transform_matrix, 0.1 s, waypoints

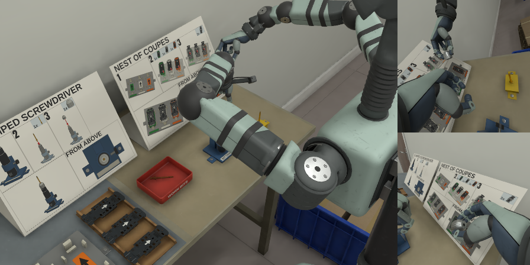R 628 -174 194, -22 60 -77, 94 35 1, 21, tips 12 22 104, 20 55 105, 5 55 106, -8 37 47. L 523 -73 157, -13 -14 -98, -77 64 1, 8, tips 14 -24 91, 15 -54 92, 5 -36 62, -8 -34 55. Base. Camera -213 866 1114, 50 -54 -68, -73 -68 1
right matrix: -0.277 0.936 -0.219 0.628 0.717 0.353 0.601 -0.174 0.640 0.009 -0.768 0.194; gripper: 0.021; thumb: 0.012 0.022 0.104; index: 0.020 0.055 0.105; middle: 0.005 0.055 0.106; ring: -0.008 0.037 0.047
left matrix: -0.624 -0.770 -0.132 0.523 -0.758 0.637 -0.139 -0.073 0.191 0.014 -0.981 0.157; gripper: 0.008; thumb: 0.014 -0.024 0.091; index: 0.015 -0.054 0.092; middle: 0.005 -0.036 0.062; ring: -0.008 -0.034 0.055
base: 0.000 0.000 0.000

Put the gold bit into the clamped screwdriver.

right matrix: -0.281 0.934 -0.220 0.628 0.717 0.357 0.599 -0.173 0.638 0.011 -0.770 0.194; gripper: 0.006; thumb: 0.013 0.034 0.101; index: 0.019 0.049 0.104; middle: 0.005 0.049 0.104
left matrix: -0.625 -0.770 -0.124 0.493 -0.759 0.638 -0.131 -0.128 0.181 0.012 -0.983 0.121; gripper: 0.009; middle: 0.005 -0.037 0.062; ring: -0.008 -0.034 0.053
